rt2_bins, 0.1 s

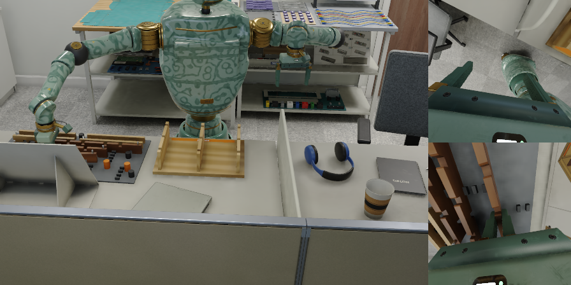R 489 -622 47, -1 0 -100, 99 -12 -1, 12. L 334 326 234, 0 0 -100, 0 -100 0, 110. Base. Camera 2011 -216 1007, -84 11 -52, 13 99 1

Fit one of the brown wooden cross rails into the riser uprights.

0 128 131 146 128 128 128 255 128 128 128 128 128 128 0 128 128 128
